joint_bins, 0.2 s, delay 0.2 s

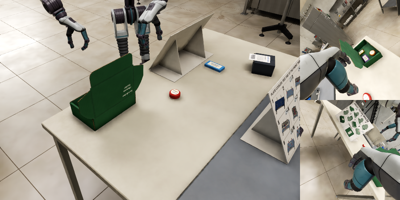R joints 8 103 -46 127 93 -10 -45, 373 -424 933, 18 -11 -98, 50 87 0, 52, tips 22 22 153, 30 94 154, 6 94 155. L joints 81 22 -75 87 61 -61 1, 760 -104 1096, 19 10 -98, -50 86 -1, 86, tips 22 -4 153, 30 -111 155, 6 -111 154. Torso joints 569. Base. Camera 1773 -442 1618, -74 24 -63, 31 95 0

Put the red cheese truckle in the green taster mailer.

128 128 128 128 128 128 128 113 128 128 128 128 128 128 128 128 128 128 128 128 128 128 128 128 184 128 128 128 128 128 128 128 128 128 128 133 152 128
